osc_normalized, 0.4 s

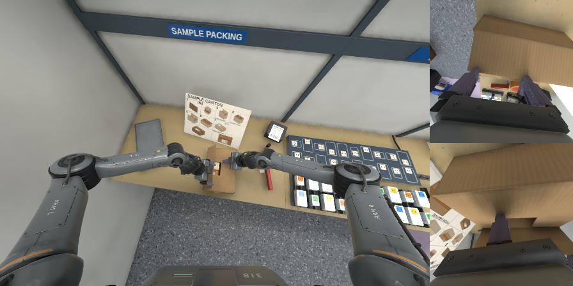R 451 -60 923, 17 59 -79, -98 11 -13, 0. L 364 19 990, -4 -44 -90, 99 -11 0, 94. Base. Head 0 67. Camera 218 0 1764, 39 0 -92, 0 -100 0

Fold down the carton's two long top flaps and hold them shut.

[0.000, 0.000, 0.000, 0.000, 0.000, 0.000, 1.00, -0.021, -0.199, -0.225, 0.413, -0.037, 0.001, -1.00, 0.000, 0.000, 0.000, 0.000, 0.000]
